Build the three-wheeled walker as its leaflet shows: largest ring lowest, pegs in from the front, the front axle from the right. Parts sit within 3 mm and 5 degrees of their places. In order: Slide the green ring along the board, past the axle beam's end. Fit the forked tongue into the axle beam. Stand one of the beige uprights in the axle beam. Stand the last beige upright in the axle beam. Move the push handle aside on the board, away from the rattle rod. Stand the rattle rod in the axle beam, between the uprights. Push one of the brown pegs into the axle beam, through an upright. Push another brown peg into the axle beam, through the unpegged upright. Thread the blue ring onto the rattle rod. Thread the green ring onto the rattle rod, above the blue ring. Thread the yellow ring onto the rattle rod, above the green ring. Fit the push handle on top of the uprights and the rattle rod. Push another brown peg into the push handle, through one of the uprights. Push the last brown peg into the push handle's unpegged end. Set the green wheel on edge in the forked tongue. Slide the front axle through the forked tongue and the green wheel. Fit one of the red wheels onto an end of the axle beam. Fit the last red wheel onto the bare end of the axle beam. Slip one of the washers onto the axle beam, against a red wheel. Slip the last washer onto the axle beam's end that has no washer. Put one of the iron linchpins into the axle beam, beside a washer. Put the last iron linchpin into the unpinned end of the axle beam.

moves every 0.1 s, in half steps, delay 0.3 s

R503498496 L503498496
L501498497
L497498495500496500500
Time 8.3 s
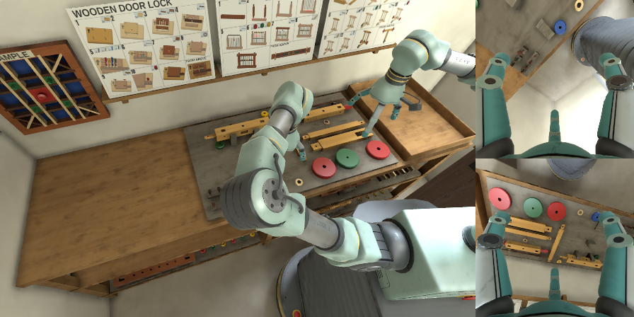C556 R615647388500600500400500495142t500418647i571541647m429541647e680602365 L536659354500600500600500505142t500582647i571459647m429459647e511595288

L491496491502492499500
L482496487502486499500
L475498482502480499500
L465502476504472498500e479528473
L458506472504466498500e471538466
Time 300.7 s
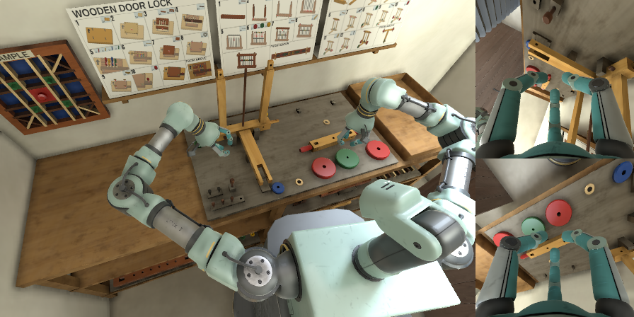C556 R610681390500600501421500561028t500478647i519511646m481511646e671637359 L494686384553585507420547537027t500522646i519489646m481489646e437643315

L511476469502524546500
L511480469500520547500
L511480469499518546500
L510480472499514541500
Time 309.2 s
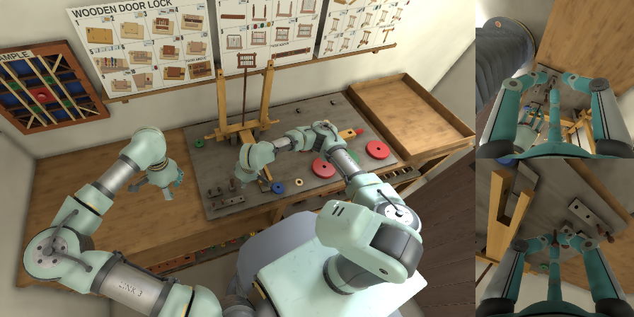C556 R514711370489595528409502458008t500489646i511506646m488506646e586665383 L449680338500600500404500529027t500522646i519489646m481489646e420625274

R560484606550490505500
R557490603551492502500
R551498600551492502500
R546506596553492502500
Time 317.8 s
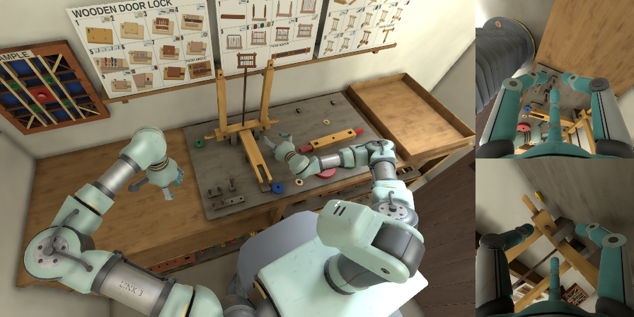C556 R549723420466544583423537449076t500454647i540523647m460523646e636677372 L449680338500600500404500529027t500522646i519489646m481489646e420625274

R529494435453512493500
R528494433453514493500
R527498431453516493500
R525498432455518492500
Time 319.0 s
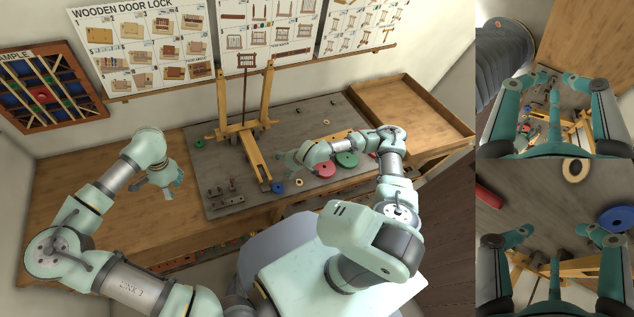C556 R560724388490592537410507457076t500454647i540523647m460523646e635664377 L449680338500600500404500529027t500522646i519489646m481489646e420625274

R487506446464534496500
R482506449467536497500
R479506452470534498500
R480506458475532500500
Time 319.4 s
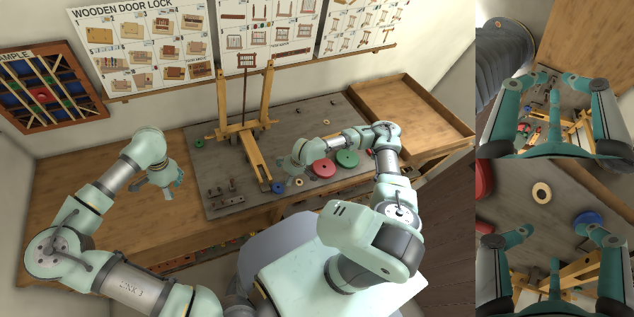C556 R559725378497598519404502473076t500454647i540523647m460523646e630662379 L449680338500600500404500529027t500522646i519489646m481489646e420625274

R483504468480524501500
R488502477487518500500
hold
hold
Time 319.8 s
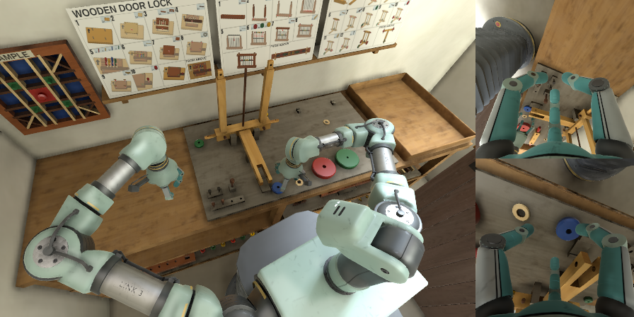C556 R556727371500600504400500491076t500454647i540523647m460523646e625661381 L449680338500600500404500529027t500522646i519489646m481489646e420625274

hold
hold
R501516497498500501500
R503534496
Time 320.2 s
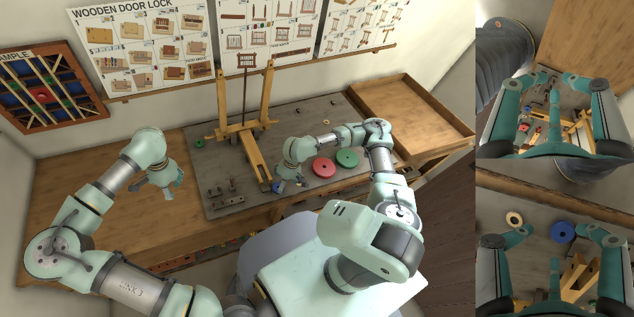C556 R555727370500600500400500495076t500454647i540523647m460523646e624661381 L449680338500600500404500529027t500522646i519489646m481489646e420625274

R503552496
R504558498
R502550499
R502540499
hold
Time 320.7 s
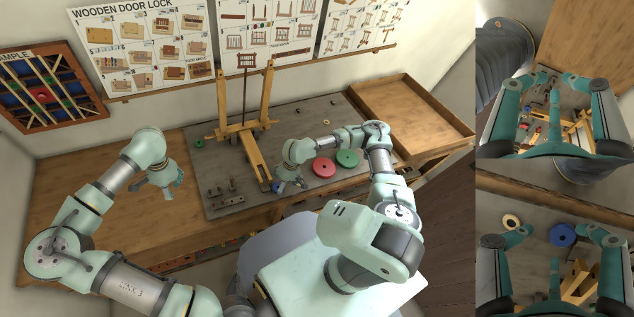C556 R555732370500600500400500495076t500454647i540523647m460523646e624666380 L449680338500600500404500529027t500522646i519489646m481489646e420625274

R501510497
hold
Rt500504500i496498500m504498500
Rt500512500i490494500m510494500
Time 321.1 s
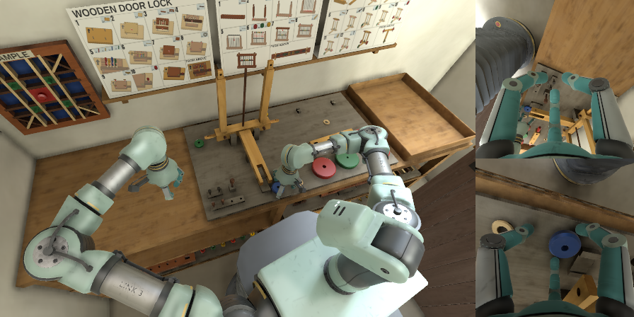C556 R555739370500600500400500495076t500454647i540523647m460523646e624670379 L449680338500600500404500529027t500522646i519489646m481489646e420625274

Rt500504500i496498500m504498500
Rt500502500i498499500m502499500
Rt500502500i498500500m502499500
Rt500507499i492496499m507496499
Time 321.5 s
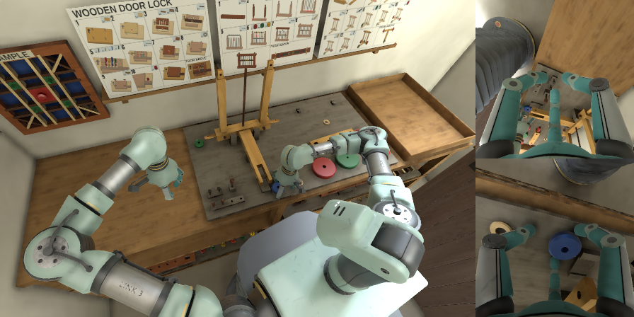C556 R555739370500600500400500495063t500462647i535519647m465520647e624670379 L449680338500600500404500529027t500522646i519489646m481489646e420625274

Rt500510497i488494497m512494497
Rt500510497i486493496m514493496
hold
hold
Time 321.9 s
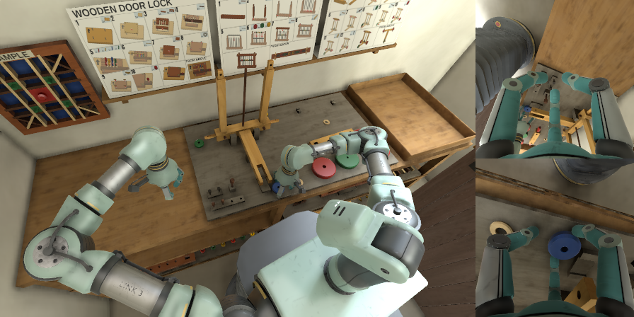C556 R555739370500600500400500495058t500466646i534518647m466518647e624670379 L449680338500600500404500529027t500522646i519489646m481489646e420625274

Rt500501500
Rt500492503i496502501m505502501
Ri495503501
Rm507502501
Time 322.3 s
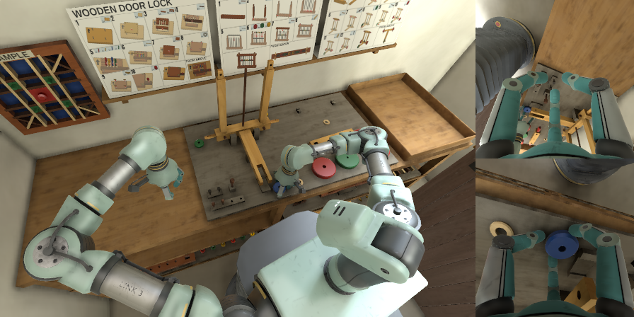C556 R555739370500600500400500495050t500474644i533514646m466515646e624670379 L449680338500600500404500529027t500522646i519489646m481489646e420625274

Ri492502500m508502500
Rm509501499
Ri491501499m509501499
Ri490500498m510500498
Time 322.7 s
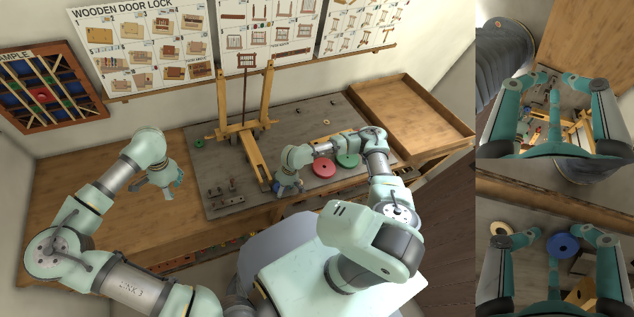C556 R555739370500600500400500495057t500466647i534518648m466517648e625670379 L449680338500600500404500529027t500522646i519489646m481489646e420625274

Ri489500498m511500498
Ri488500498m511499498
Ri487499497m512499497
Rm513499497
Ri486499497
Ri485499497m514498497
Ri485499496m515498497
Ri484498496m515498496
Ri483498496m516498496
Ri483498496m517497496
Ri482498495
Ri481497495m518497495
Rm519497495
Rt500495500i485500495m515499496
Rt500488500i491504496m508503497
Ri492505497m507504497
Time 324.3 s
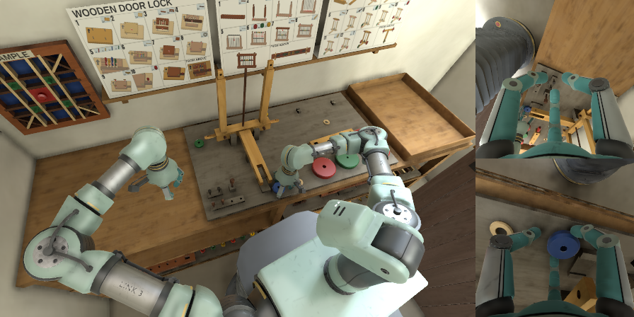C556 R555739370500600500400500495057t500466647i533518647m467518647e624670379 L449680338500600500404500529027t500522646i519489646m481489646e420625274

Ri494504497m506504497
Ri495502498m506503498
Ri496501499m505501499
Ri497501500m503500499
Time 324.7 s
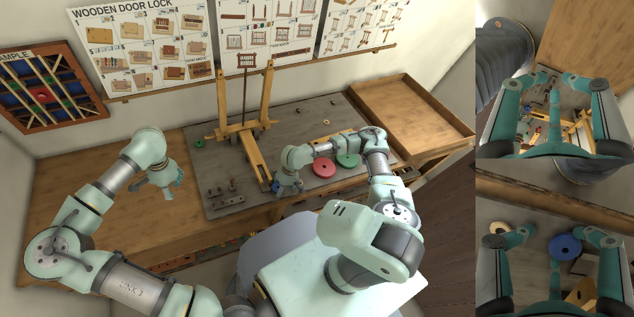C556 R555739370500600500400500495069t500455647i533523645m466523646e624670379 L449680338500600500404500529027t500522646i519489646m481489646e420625274

Ri497500500m503500499
Ri498500500m502500500
Ri499500500m501500500
Ri500499501m500500501
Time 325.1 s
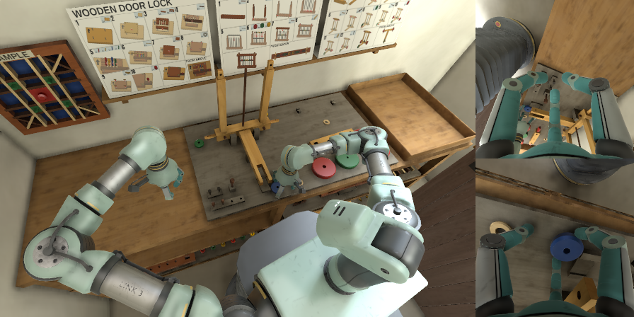C556 R555739370500600500400500495071t500454647i534525645m466524645e624670379 L449680338500600500404500529027t500522646i519489646m481489646e420625274

Rm499499501
R501496497i501499501m499499501
R502484499i503498501m497498501
R502470499i504499500m497499500
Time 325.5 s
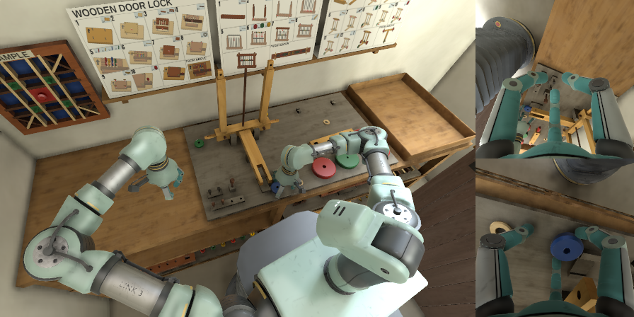C556 R555739370500600500400500495072t500454647i535525646m464525646e624670379 L449680338500600500404500529027t500522646i519489646m481489646e420625274

R500450500i503499500m497499500
R499436498i502500500m498500500
R499438498
R501450497502498499500
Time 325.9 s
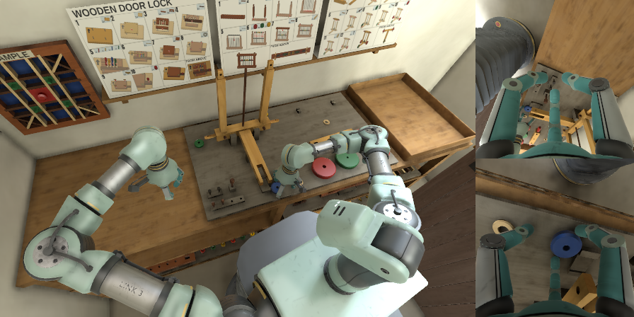C556 R555736370500600500400500495074t500454647i539523647m461523647e625667380 L449680338500600500404500529027t500522646i519489646m481489646e420625274

R502470499
R502484499
R502492499500500500500
hold
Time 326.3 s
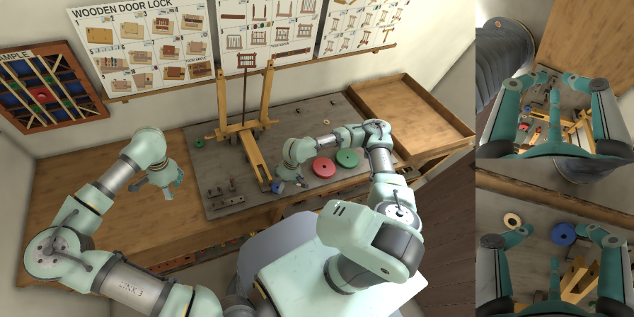C556 R555728370500600500400500494075t500454647i539523647m460523647e624661381 L449680338500600500404500529027t500522646i519489646m481489646e420625274

hold
R498498496
R496498497
hold
hold
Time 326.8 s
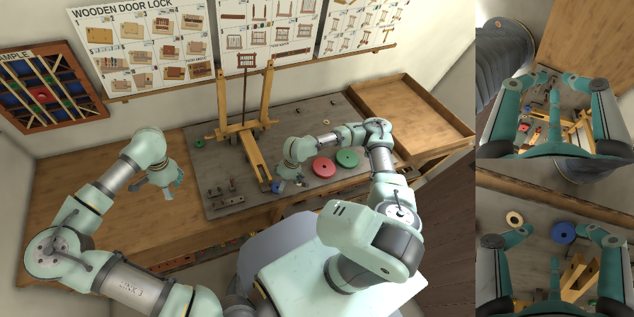C556 R555727370500600500400500494075t500454647i539523647m460523647e624661381 L449680338500600500404500529027t500522646i519489646m481489646e420625274

R499496498
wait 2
R501498497
R501508497500502500500
R501526497
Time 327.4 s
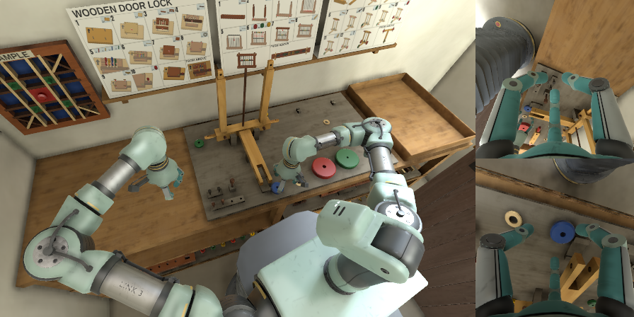C556 R555727370500600500400500494075t500454647i539523647m460523647e624661381 L449680338500600500404500529027t500522646i519489646m481489646e420625274

R501544497
R501556497
R502556499
R501548497
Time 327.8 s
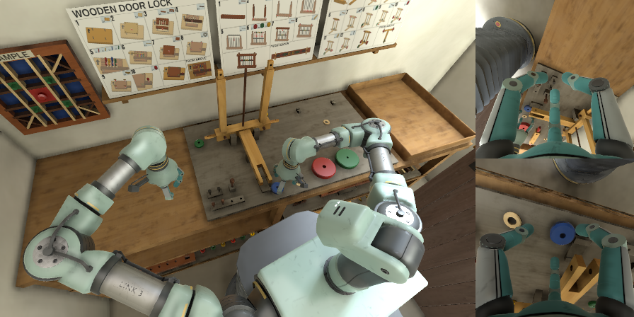C556 R554730369500600500400500495075t500454647i539523647m460523647e623663381 L449680338500600500404500529027t500522646i519489646m481489646e420625274

R502532499
R501518497
hold
hold
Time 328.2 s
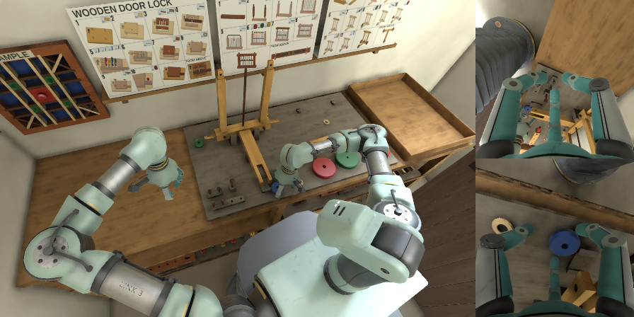C556 R555738369500600500400500495075t500454647i539523647m460523647e623669380 L449680338500600500404500529027t500522646i519489646m481489646e420625274

Rt500509500i493496500m507496500
R501498497t500502500i498499500m502499500
R502498499500500500500t500505499i492495499m508496499
Rt500509498i487492497m513493497
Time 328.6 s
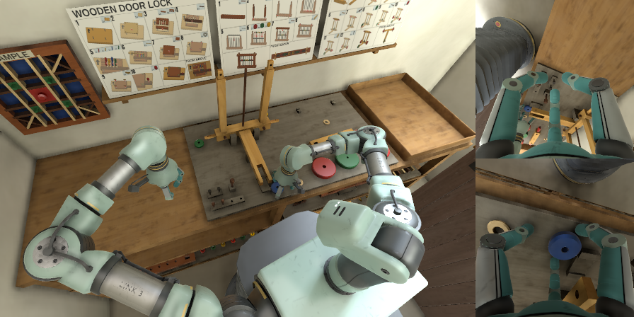C556 R554739369500600500400500495073t500456647i539522647m461522647e623669380 L449680338500600500404500529027t500522646i519489646m481489646e420625274

Rt500511498i486492497m514492497
Rm512494497
hold
hold
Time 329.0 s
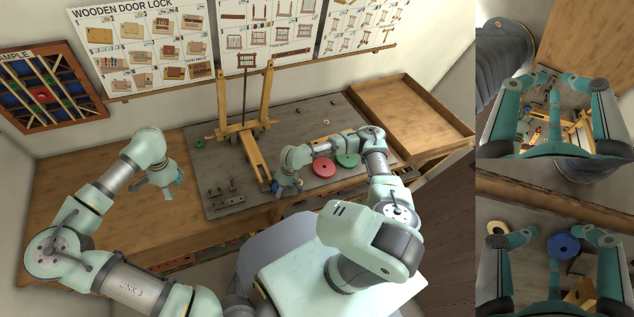C556 R554739370500600500400500495056t500467645i533516646m466517646e623669380 L449680338500600500404500529027t500522646i519489646m481489646e420625274

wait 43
R501498497
hold
hold
R501486497
R501472497
R502450499
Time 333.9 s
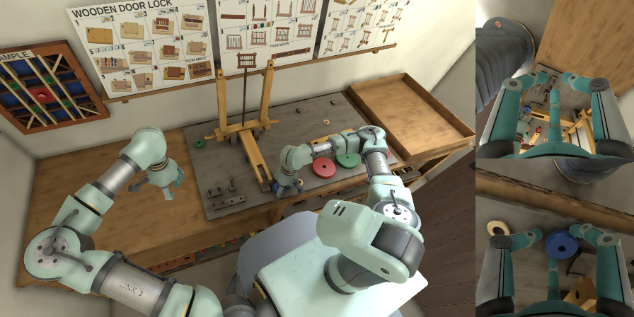C556 R554739370500600500400500495053t500469645i533515646m466515646e623669380 L449680338500600500404500529027t500522646i519489646m481489646e420625274

R504428498
R510406497502498504500
R512388496504494503500
R506378494
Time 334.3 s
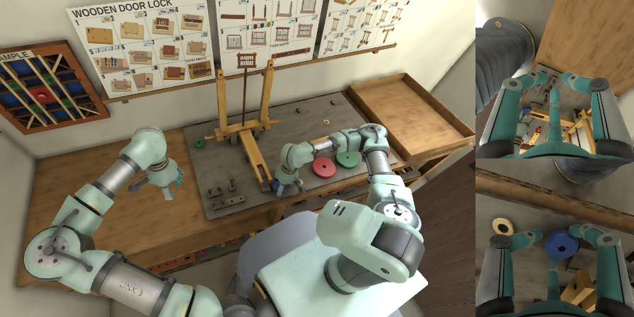C556 R555733369500600500400500495053t500469645i533515646m466515646e624665381 L449680338500600500404500529027t500522646i519489646m481489646e420625274

R495374496501498502500
R490376498497502499500
R492388502496504497500
R496420502
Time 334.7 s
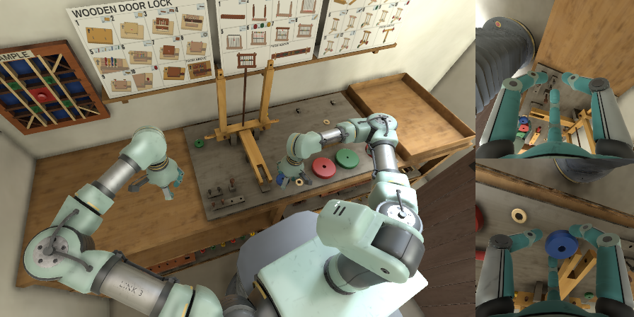C556 R556715369498600502400498493053t500469645i533515646m466515646e625652382 L449680338500600500404500529027t500522646i519489646m481489646e420625274

R500456500
R502482499499502498500
hold
hold
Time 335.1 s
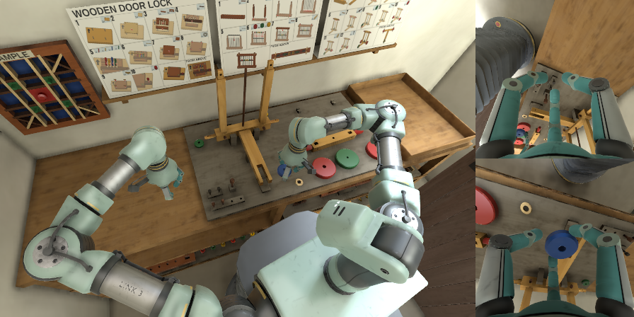C556 R554701370499600500400499494053t500469645i533515646m466515646e624641382 L449680338500600500404500529027t500522646i519489646m481489646e420625274

hold
R501498497
B501501501
B501502502
B502504503
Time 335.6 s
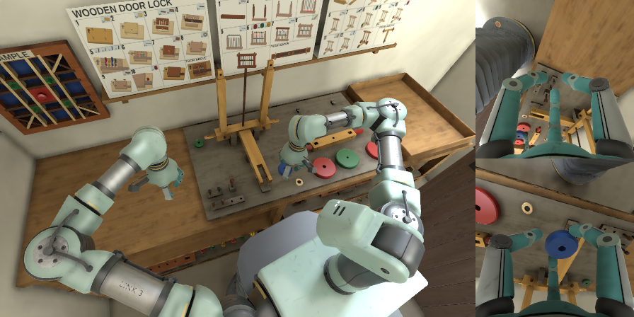C556 R554701370500600500400500495053t500469645i533515646m466515646e624641382 L449680338500600500404500529027t500522646i519489646m481489646e420625274

B503505503
B504506504
B504507505
B504508506
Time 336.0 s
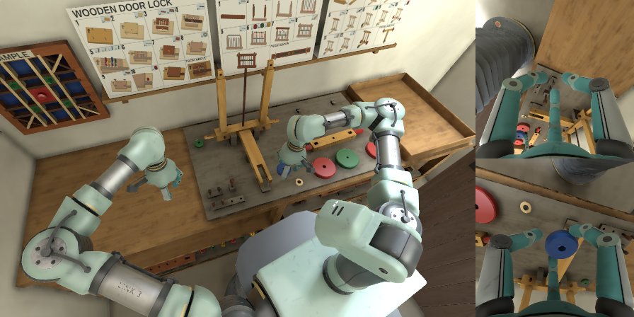C556 R552701370500600500400500494053t500469645i533515646m466515646e621641383 L447679337500600500404500529027t500522646i519489646m481489646e418625273

B504508506
B505508506
B506509506
B506510507
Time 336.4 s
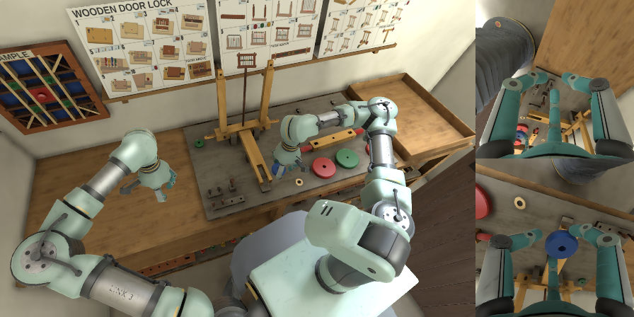C556 R547701370500600500400500493053t500469645i533515646m466515646e616641384 L443680335500600500404500527027t500522646i519489646m481489646e415625271

B505510507
B505509507
B505509507
B505509507
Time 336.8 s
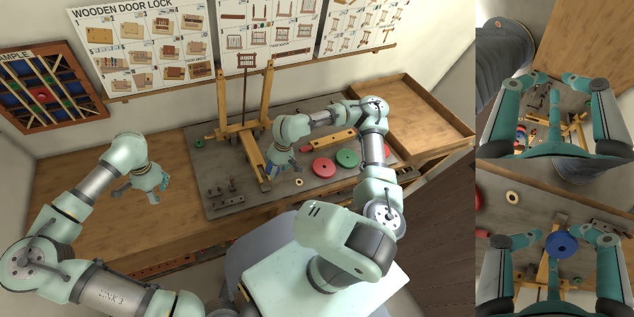C556 R540701370500600500400500491053t500469645i533515646m466515646e609641385 L437680334500600500403500525027t500522646i519489646m481489646e410625268

B505509506
B505508505
B504506505
B503505504
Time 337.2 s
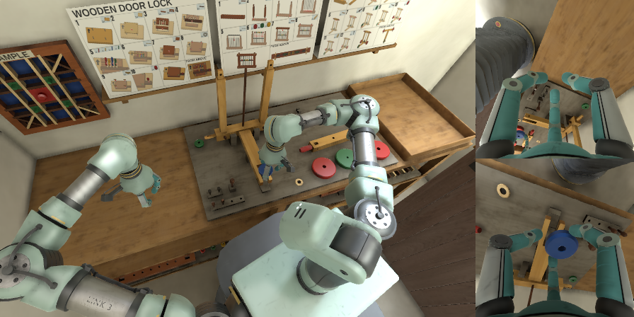C556 R534701369500600500401500489053t500469645i533515646m466515646e603641386 L431680331500600500403500524027t500522646i519489646m481489646e406625265

B503505503
B502504502
B501502502
hold
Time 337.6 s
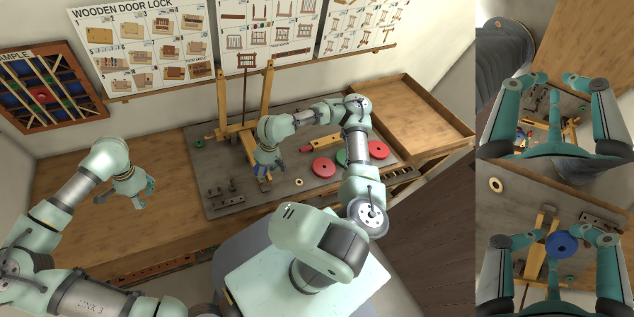C556 R530701369500600500401500488053t500469645i533515646m466515646e598641387 L427680330500600500403500523027t500522646i519489646m481489646e403625264

B501501501
B501502501
B502503502
B502504503
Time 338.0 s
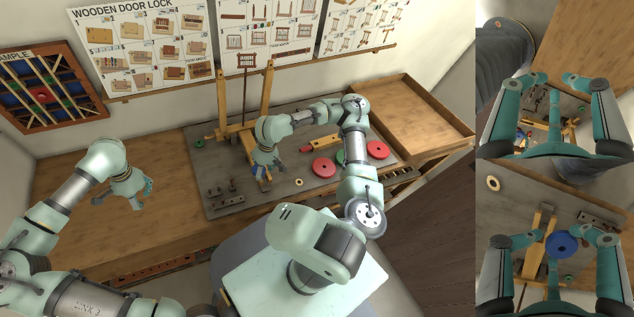C556 R529701369500600500401500488053t500469645i533515646m466515646e597641387 L426680329500600500402500522027t500522646i519489646m481489646e402625263

B503505504
B504506504
B504507505
B505508506
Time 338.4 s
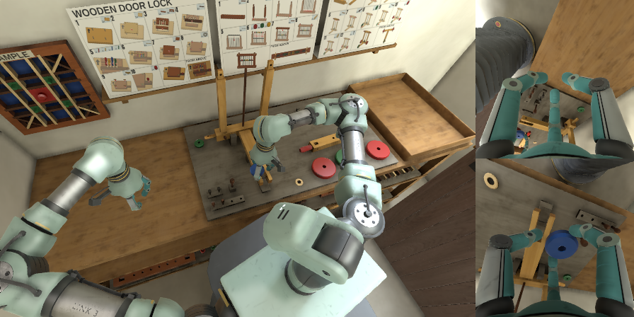C556 R526701369500600500401500487053t500469645i533515646m466515646e594641388 L424680329500600500402500521027t500522646i519489646m481489646e400625262

B505509507
B505510507
B505510507
B506509507
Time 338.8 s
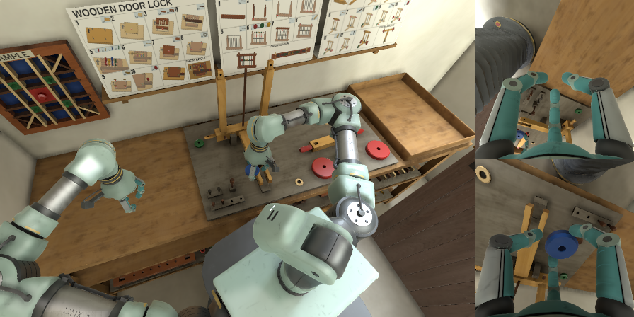C556 R521701369500600500401500485053t500469645i533515646m466515646e588641388 L419680327500600500402500520027t500522646i519489646m481489646e396625260

B506509507
B505509506
B505509506
B505508506
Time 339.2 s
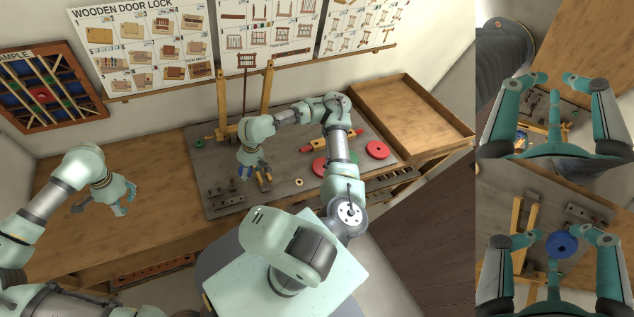C556 R514701368500600500401500483053t500469645i533515646m466515646e581641389 L413680324500600500402500518027t500522646i519489646m481489646e392625257

B504507505
B503506504
B503505504
B502504503
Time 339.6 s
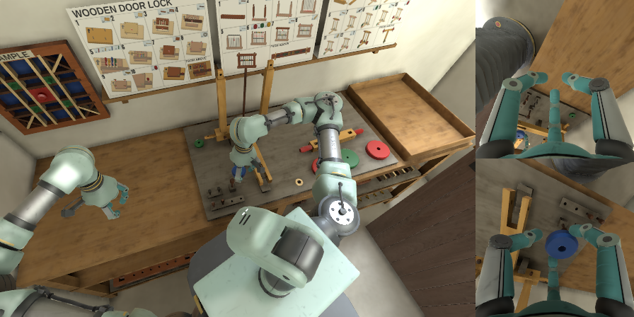C556 R508701368500600500402500482053t500469645i533515646m466515646e575641390 L408680322500600500401500516027t500522646i519489646m481489646e388625254

hold
B501501501
hold
B501502501
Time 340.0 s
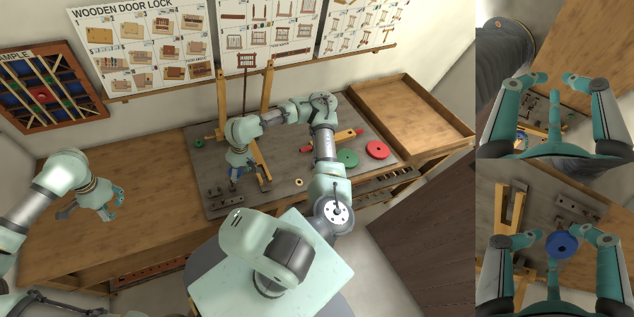C556 R505701367500600500402500481053t500469645i533515646m466515646e573641390 L406680320500600500401500515027t500522646i519489646m481489646e386625253

B501503502
B502504503
B503505504
B504507504
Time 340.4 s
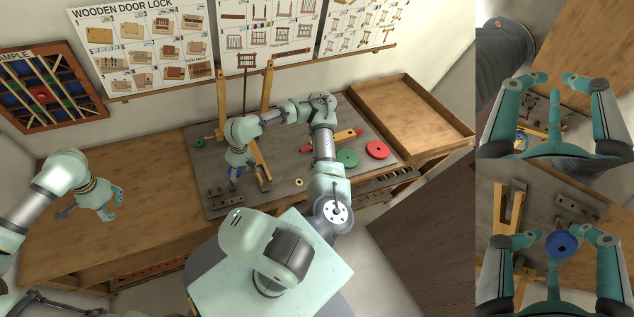C556 R505701367500600500402500480053t500469645i533515646m466515646e571641390 L406679320500600500401500515027t500522646i519489646m481489646e386625252

B505507505
B505508506
B505509507
B505509506
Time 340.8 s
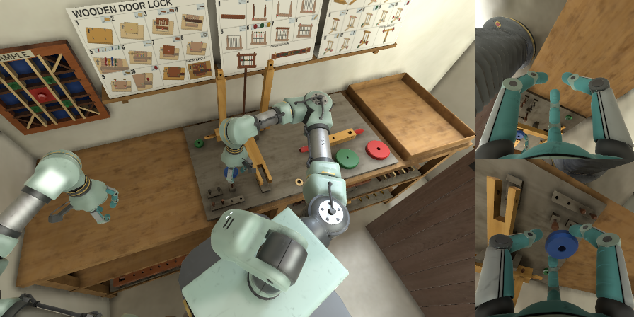C556 R500701367500600500402500479053t500469645i533515646m466515646e567641390 L402680318500600500401500514027t500522646i519489646m481489646e383625250

B505509507
B505510507
B506510507
B506509506
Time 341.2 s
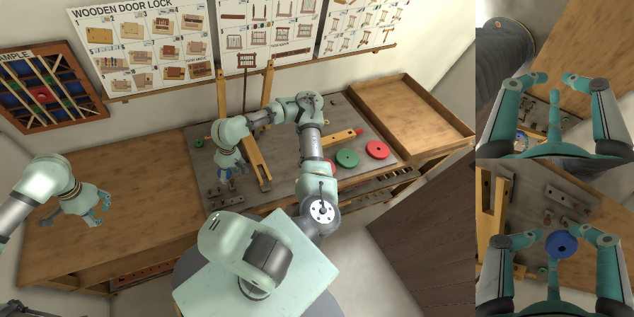C556 R494701366500600500403500477053t500469645i533515646m466515646e560641391 L396680315500600500401500512027t500522646i519489646m481489646e379625247

B505508506
B504508506
B504507506
B504506505
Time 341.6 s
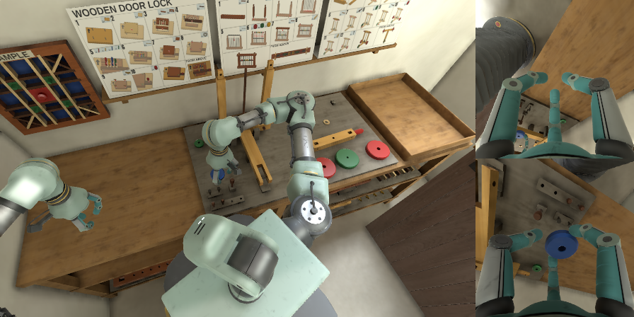C556 R487701365500600500403500476053t500469645i533515646m466515646e553641391 L391680313500600500401500510027t500522646i519489646m481489646e375625244

B503505504
B502504502
B502503502
hold
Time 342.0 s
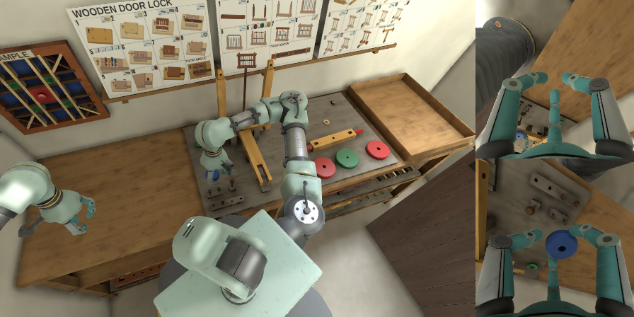C556 R483701364500600500403500474053t500469645i533515646m466515646e548641391 L387680310500600500400500509027t500522646i519489646m481489646e372625242

hold
B500502501
B501503502
B503505503
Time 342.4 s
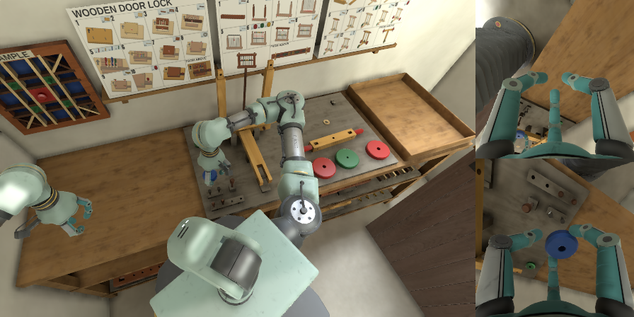C556 R482701364500600500404500474053t500469645i533515646m466515646e547641391 L386680310500600500400500508027t500522646i519489646m481489646e371625241

B504506504
B504507505
B504508506
B505509506
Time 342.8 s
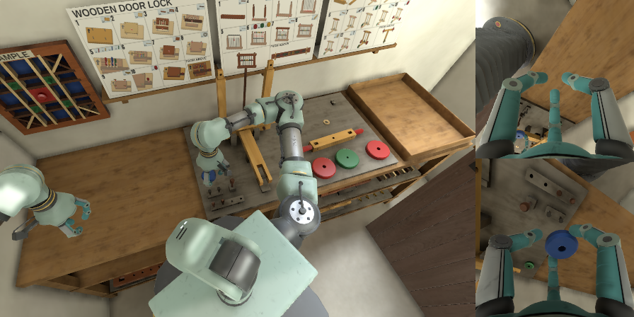C556 R479701363500600500404500473053t500469645i533515646m466515646e544641391 L384679308500600500400500507027t500522646i519489646m481489646e369625240

B506509507
B506509507
B505509507
B505509506
